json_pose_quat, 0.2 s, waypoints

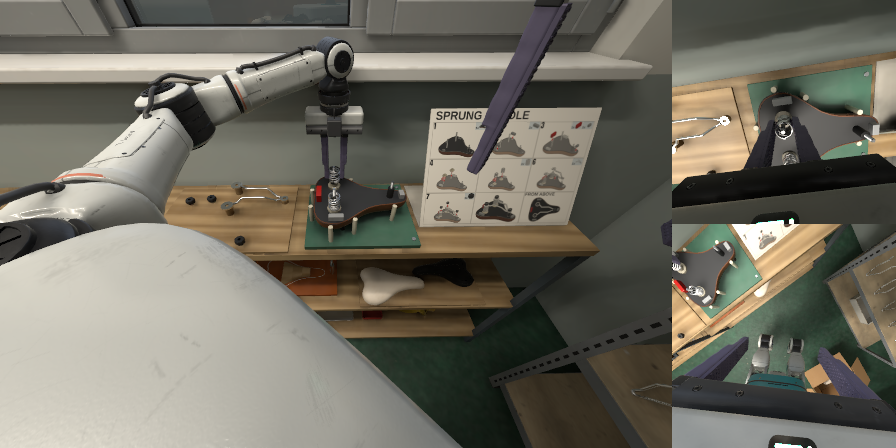R 372 10 353, 0 0 -100, 0 -100 0, 128. L 522 410 115, 0 0 -100, 68 -74 0, 30. Base. Camera 130 53 467, 51 46 -73, 67 -75 0
{"right": {"position": [0.372, 0.010, 0.353], "rotation": [0.000, -1.000, -0.001, 0.000], "gripper": 0.128}, "left": {"position": [0.522, 0.410, 0.115], "rotation": [0.000, -0.932, -0.362, 0.002], "gripper": 0.030}, "base": [0.000, 0.000, 0.000]}

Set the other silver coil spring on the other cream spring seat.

{"left": {"position": [0.522, 0.411, 0.114], "gripper": 0.000}}
